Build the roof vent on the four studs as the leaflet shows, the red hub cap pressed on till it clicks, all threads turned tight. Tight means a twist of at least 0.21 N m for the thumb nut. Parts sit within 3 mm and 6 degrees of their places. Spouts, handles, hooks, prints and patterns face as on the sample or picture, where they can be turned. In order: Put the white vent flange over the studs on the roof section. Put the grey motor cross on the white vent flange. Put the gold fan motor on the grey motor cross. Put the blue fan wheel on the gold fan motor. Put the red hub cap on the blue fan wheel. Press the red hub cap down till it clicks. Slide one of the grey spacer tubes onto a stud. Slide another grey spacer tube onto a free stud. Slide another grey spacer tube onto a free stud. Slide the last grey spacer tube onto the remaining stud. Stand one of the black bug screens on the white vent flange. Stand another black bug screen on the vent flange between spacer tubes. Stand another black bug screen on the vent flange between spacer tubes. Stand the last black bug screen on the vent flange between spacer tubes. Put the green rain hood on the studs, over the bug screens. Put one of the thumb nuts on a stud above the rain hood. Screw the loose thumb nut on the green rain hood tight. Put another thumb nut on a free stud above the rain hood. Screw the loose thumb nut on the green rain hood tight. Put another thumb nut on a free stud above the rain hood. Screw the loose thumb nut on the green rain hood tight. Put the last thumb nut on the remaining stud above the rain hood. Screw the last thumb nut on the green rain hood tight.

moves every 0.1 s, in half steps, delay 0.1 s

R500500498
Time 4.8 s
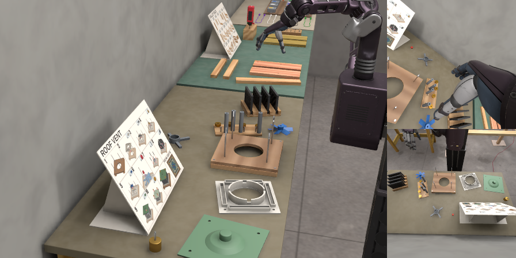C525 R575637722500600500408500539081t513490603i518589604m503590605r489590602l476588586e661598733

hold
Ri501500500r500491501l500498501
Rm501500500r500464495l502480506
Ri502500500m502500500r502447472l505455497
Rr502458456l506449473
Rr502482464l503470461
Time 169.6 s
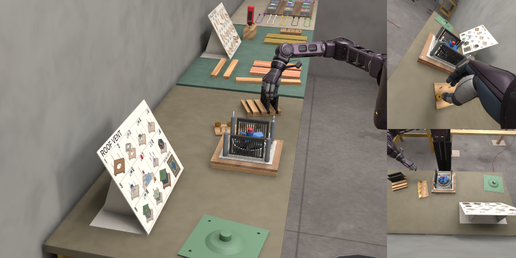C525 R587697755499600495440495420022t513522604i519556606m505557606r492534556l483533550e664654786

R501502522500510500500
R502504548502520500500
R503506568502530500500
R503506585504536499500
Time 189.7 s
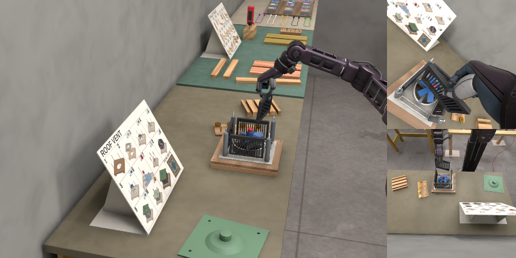C525 R569672687503600499403503522004t515529606i515546604m503544602r492534556l483533550e652646668

hold
hold
hold
R503498493500498500500
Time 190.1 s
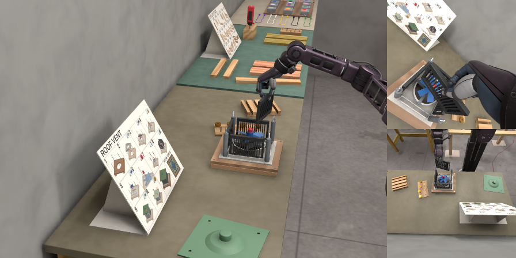C525 R569672688503600499403503522003t517529606i515546604m503543602r492534556l483533550e652646667

R507498495500494498500
R512500496498486498500
R515500496495480497500
R521504495495474497500
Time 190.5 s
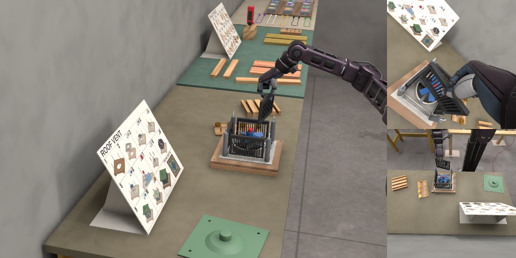C525 R570672687504600498401504516003t517529606i515546604m503543602r492534556l483533550e652646667

R525506492495470495500
R523520492495472495500
R519530493497478496500
R512532496498488498500
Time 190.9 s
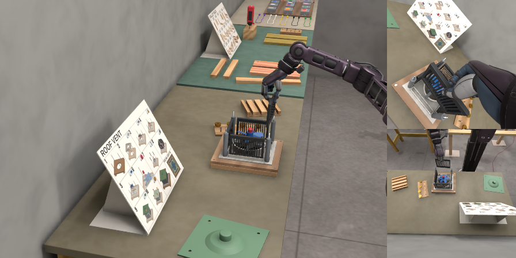C525 R575675686508600496400508497003t517529606i515546604m503543602r492534556l483533550e653647668

R505524495500494498500
R501514496
hold
hold
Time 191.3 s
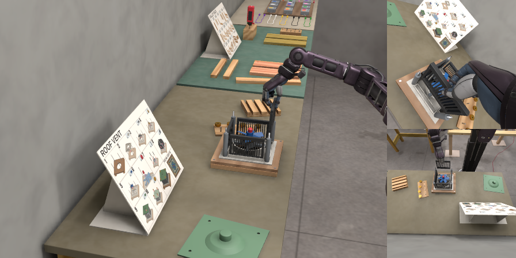C525 R576679685509599496401509493003t517529606i515546604m503543602r492534556l483533550e654649668

hold
R502498498
hold
R502498500
hold
R502500498
hold
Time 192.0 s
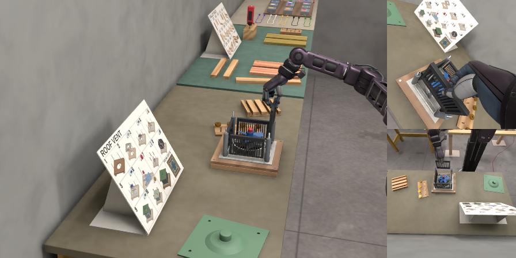C525 R576679686509599496401509493003t517529606i515546604m503543602r492534556l483533550e655649668

hold
hold
R500508498500498500500
R500522498
R500546498498498500500
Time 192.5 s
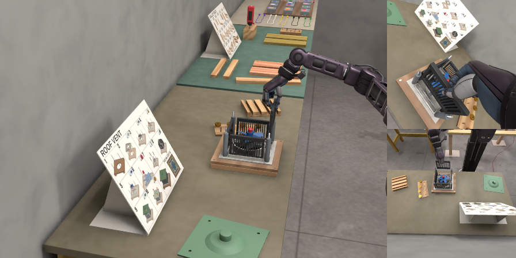C525 R576681686509599496401509492003t517529606i515546604m503543602r492534556l483533550e655649668

R500566498
R500578498
R502576498
R501558496
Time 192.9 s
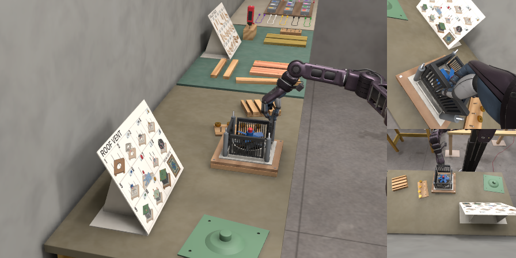C525 R576694686509599495401509492003t517529606i515546604m503543602r492534556l483533550e656652668

R501538496
R500518498
hold
hold
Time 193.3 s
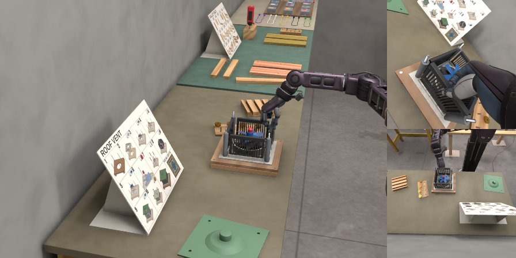C525 R576701686509599495401509492003t517529606i515546604m503543602r492534556l483533550e656654668

hold
R502500498
R502504498
R502508498500498500500
R500510498
R500512498
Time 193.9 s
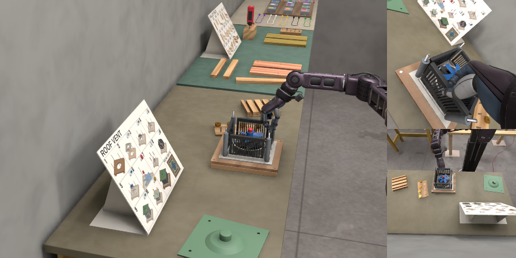C525 R576702686509599495401509491003t517529606i515546604m503543602r492534556l483533550e656654668

R500512498
R499510496
R501510496
R501510496
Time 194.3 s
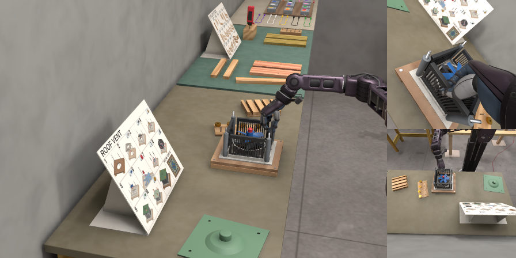C525 R576705686509599495401509491003t517529606i515546604m503543602r492534556l483533550e656655668

R502512498
R500510498
hold
hold
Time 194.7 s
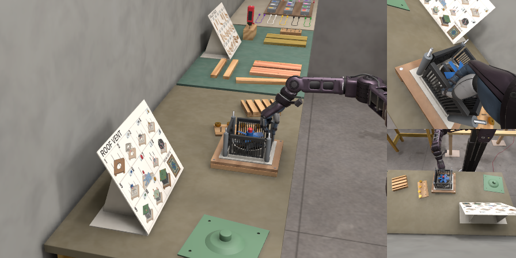C525 R576707686509599495401508491003t517529606i515546604m503543602r492534556l483533550e656656668

R500500498t499516494i501495498m500498499
R502498498t500504499i500499500m500499500
Rt500498500i500501500m500501500
R501496496t500496500i499503500m500503500
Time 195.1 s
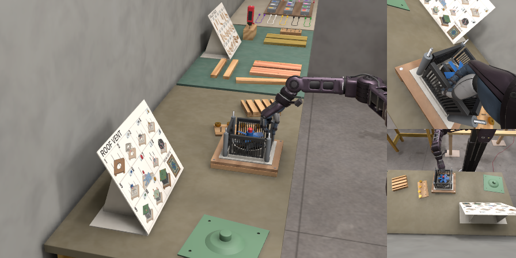C525 R576707686509599495401509491005t517528606i515548605m503544602r492534556l483533550e656656668

R499486496t499492499i499506500m499507500
R499470494t497481498i501521500m500522502
R496444485502496502500t497484499i503518501m501520503
R489424469502492502500t497490499m502515502
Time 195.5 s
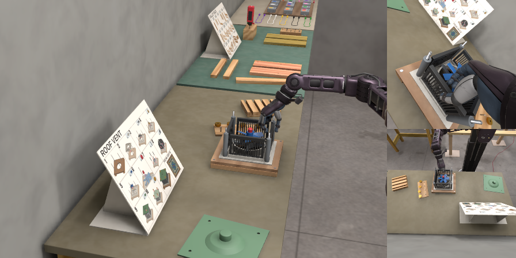C525 R576703685509599495401508491032t515515605i515562605m502558604r492534556l483533550e656655668

R478428439500486502500t498497500i503503500m502506501
R468444412498480500500t499500500i502501500
R461470393500476500500i502500500
R456488388500474502500
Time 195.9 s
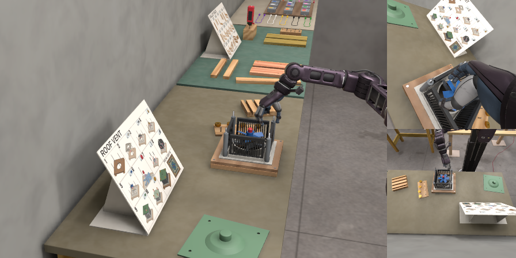C525 R571690673508600496402507480046t513509604i519568605m505568605r492534556l483533550e654653668

R455502386501472504500i501500500
R457510385498472502500
R460518387498474502500
R458524387498474502500
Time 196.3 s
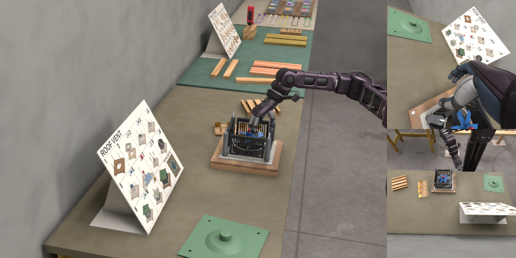C525 R562691651507600498407506463046t513510604i520568605m505568605r492534556l483533550e646653667

R458526387499472504500
R458526387499474504500
R460524387501474504500
R460524387500474502500
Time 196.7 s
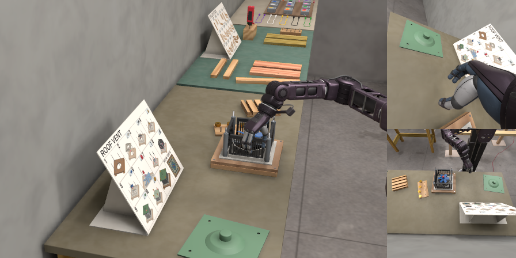C525 R554696629506600499415504447046t513510604i520568605m505568605r492534556l483533550e634655664

R460526387500472502500e424476466
R458526387498474502500e425474459
R458524391499474504500r500500499e426488453
R460526387499474504500e422516444
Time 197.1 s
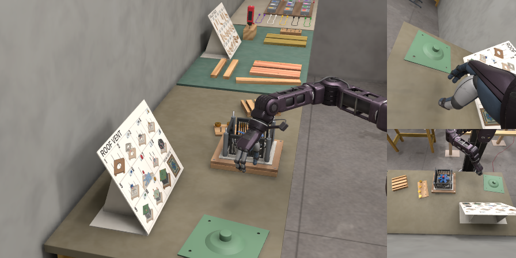C525 R545701607505600500427503432046t513510604i520568605m505568605r492534556l483533550e619653656

R460524389501474504500
R460524389501474504500
R460524389499474504500
R460526387499474504500
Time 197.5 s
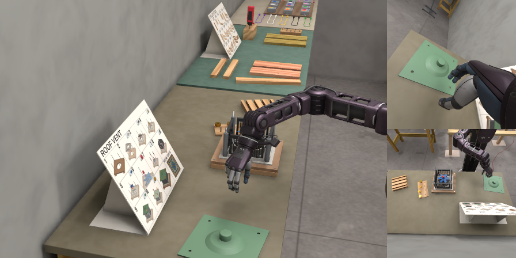C525 R537707586503600500440502420046t513510604i520568605m505568605r492534555l483533550e604657644

R460526389501474504500e437522407
R460528391501474504500e442520400
R464538402501478504500
R471546420500482502500
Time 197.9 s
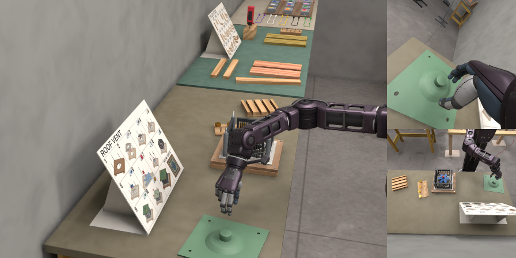C525 R529712564501600500456501410046t513510604i520568605m505568605r492534555l483533550e592662626

R482544448498488502500
R494536477
R501520496
R502506500
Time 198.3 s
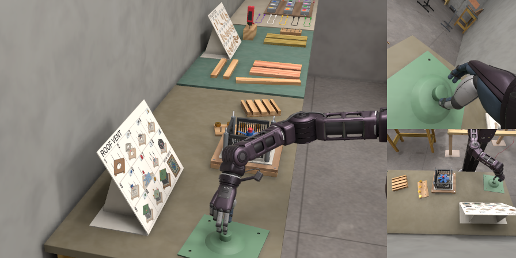C525 R526721555500600500462500407046t513510604i520568605m505568605r492534555l483533550e587668613

R500500500
hold
hold
R502508500502500500500
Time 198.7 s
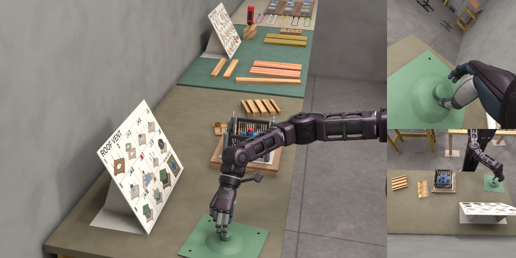C525 R526721555500600500462500408046t513510604i520568605m505568605r492534555l483533550e588669613

R502518500
R502528498
R500532498
R502530498
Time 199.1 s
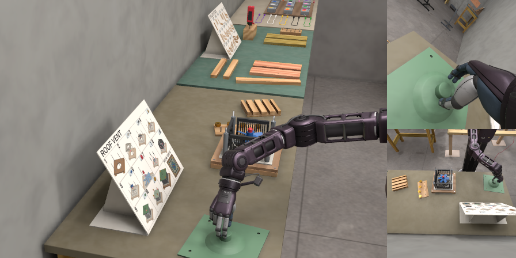C525 R525725556500600500462500408046t513510604i520568605m505568605r492534555l483533550e588670612

R502524498
R502514500
hold
hold
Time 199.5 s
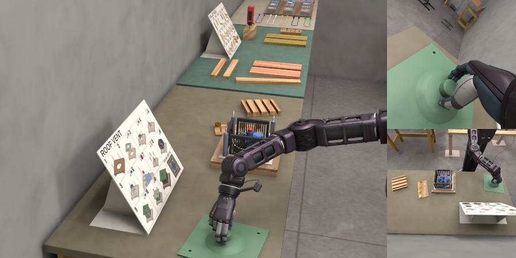C525 R526729556500600500462500408046t513510604i520568605m505568605r492534555l483533550e588673611

R502498498
hold
Rt501512500i498491500m499491500
hold
Ri498491500m499491500
Rt501508500i499492500m499493500
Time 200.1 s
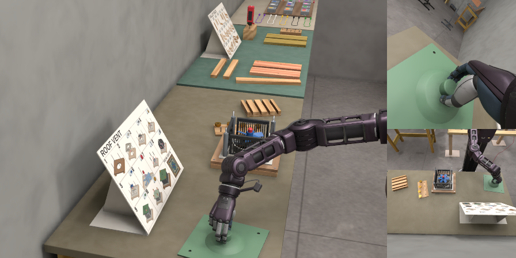C525 R526729556500600501462500408032t514517605i519562606m504561605r492534555l483533550e588673611

Rt501512499i499491499m499491500
Rt501516497i499489498m500491499
Rt502520496m500490498
Rt502521495m501488496
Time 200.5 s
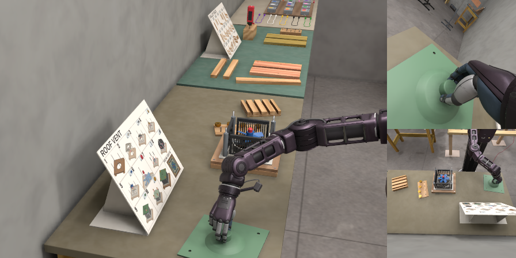C525 R526729555500600500462500408029t514517606i518559606m503558607r492534555l483533550e588673611

Rt501522495m502487495
Rt501523494
hold
hold
R502492498
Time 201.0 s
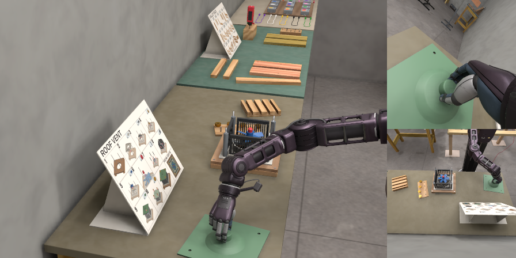C525 R526729556500600500462500408029t515517606i518559606m504557606r492534555l483533550e588673611

R502478498
R506452499e499466518
R514430502500498500500
R525408504500496500500
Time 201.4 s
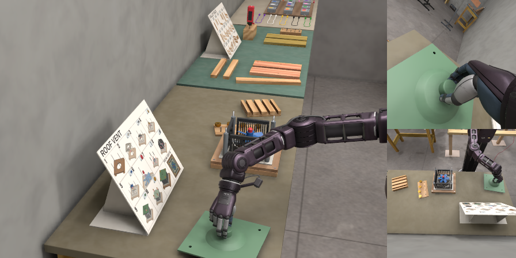C525 R526724556500600501462500408029t515517606i518559606m504557606r492534555l483533550e588671612

R533400507500496500500
R538396508500496500500
R540398508500494500500e510440537
R540398508500494498500e512440535
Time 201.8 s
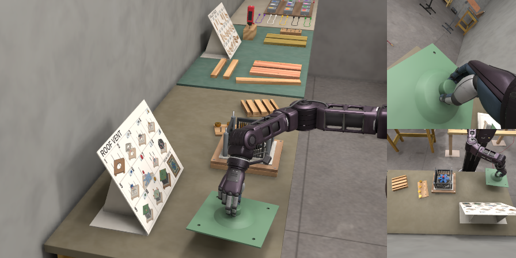C525 R532705557500600501465500407029t515517606i518559606m504557606r492534555l483533550e589661620

R539400506500494498500e517442532
R539410506
R533422505500496500500
R523442502500496500500
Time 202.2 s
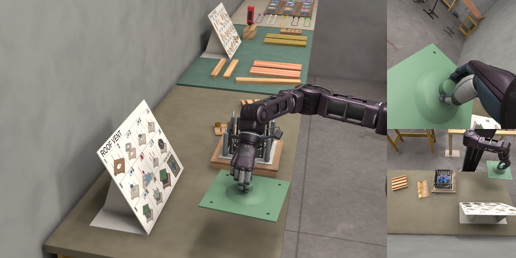C525 R540687559500600500468500405029t515517606i518559606m504557606r492534555l483533550e592649627

R514462500
R508482499
hold
hold
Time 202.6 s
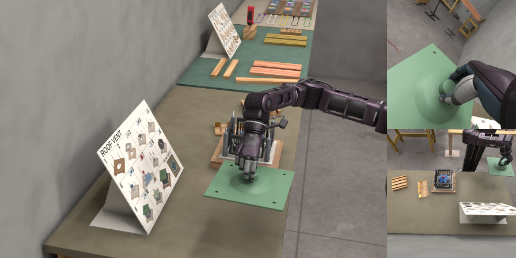C525 R542680560500600500469500405029t515517606i518559606m504557606r492534555l483533550e593645628

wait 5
B500498500
B501493500
B503486500
B505477500
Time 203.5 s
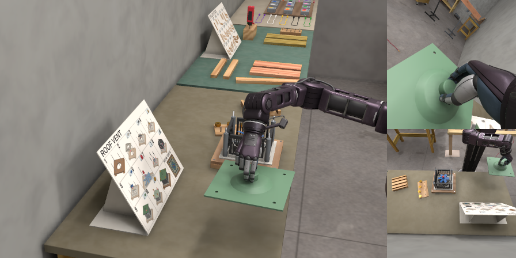C525 R542680560500600501469501405029t515517606i518559606m504557606r492534555l483533550e593645630

B506470500
B507463499
R504498501 B508457499
B509451499
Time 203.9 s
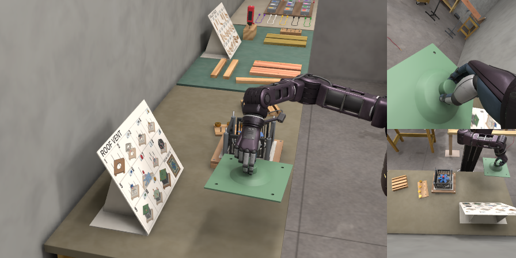C525 R543680573500600501469501405029t515517606i518559606m504557606r492534555l483533550e594645642

B510446500
B511441500
B512437500
B512435499
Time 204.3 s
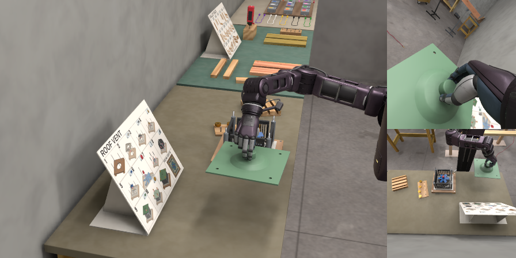C525 R544680596500600501469501405029t515517606i518559606m504557606r492534555l483533550e596646665

B512433499
B513433499
B513432499
B513433499
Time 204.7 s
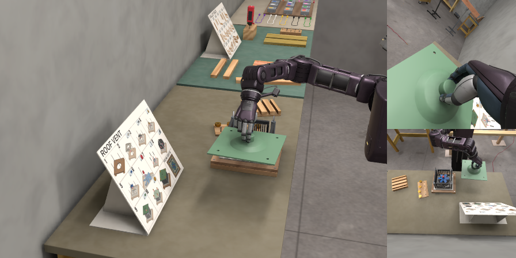C525 R546680625500600500469500405029t515517606i518559606m504557606r492534555l483533550e598646694

B512435500
B512437500
B511439499
B510444499
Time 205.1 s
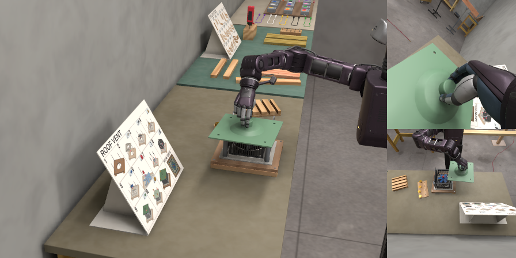C525 R548680653500600500469500405029t515517606i518559606m504557606r492534555l483533550e600646722

B509450499
B509456500
B508462500
B506468500
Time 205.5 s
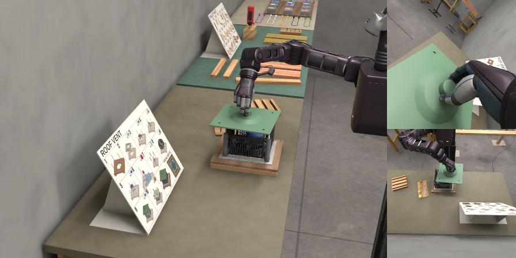C525 R550680676500600500468500405029t515517606i518559606m504557606r492534555l483533550e601645744

B504475499
B503483500
B502491500
hold
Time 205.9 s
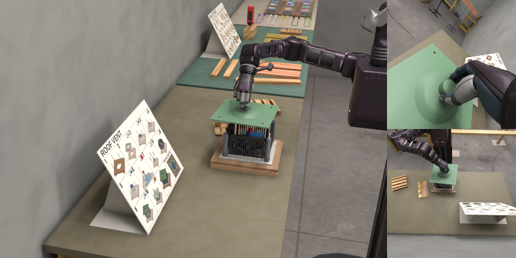C525 R551680688500600500468500405029t515517606i518559606m504557606r492534555l483533550e602645756

hold
hold
hold
hold
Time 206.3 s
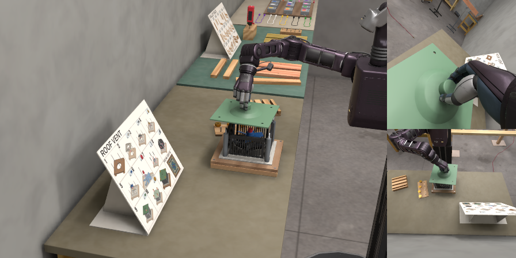C525 R551680687500600500468500405029t515517606i518559606m504557606r492534555l483533550e602645756

hold
hold
hold
R510496500500496500500
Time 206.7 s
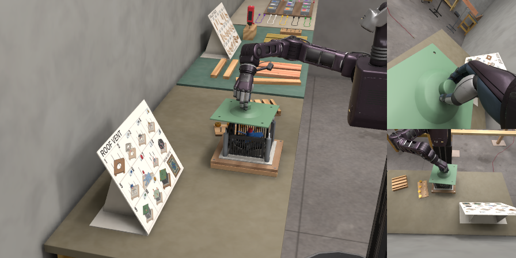C525 R551680688500600500468500405029t515517606i518559606m504557606r492534555l483533550e602646756

R519498503500492500500
R530512507502488502500
R532526509502486502500
R525532506
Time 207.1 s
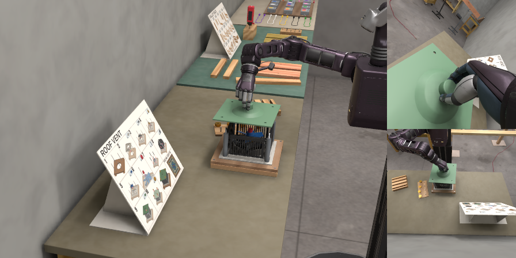C525 R553681689500600501473500404029t515517606i518559606m504557606r492534555l483533550e603646758

R512526500500496500500
R504514497
hold
R502498498
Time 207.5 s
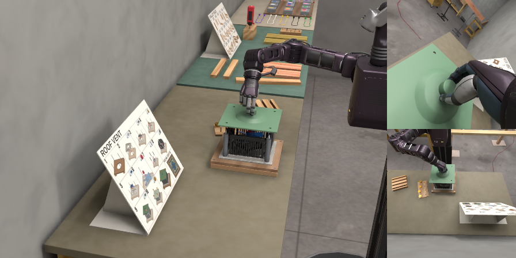C525 R556687690499600501477501403029t515517606i518559606m504557606r492534555l483533550e605650760

hold
hold
R502500498
R501504496
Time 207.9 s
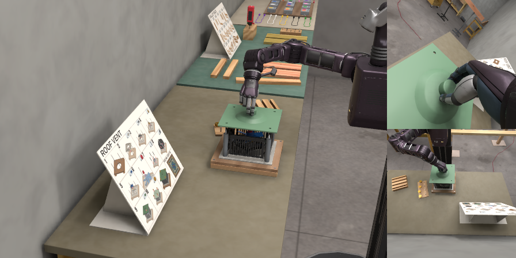C525 R556687690499600501477501403029t515517606i518559606m504557606r492534555l483533550e605650761

R501508496
R501510496
R502512498
R502512498
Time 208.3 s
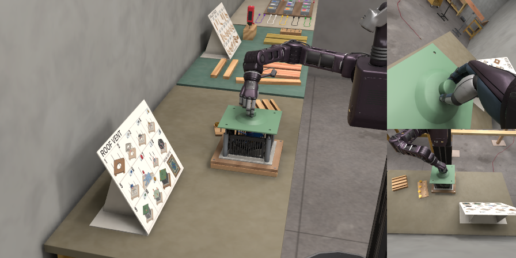C525 R556689690499600501477501403029t515517606i518559606m504557606r492534555l483533550e605651760

R502510498
R502508498
R502510498
R502510498
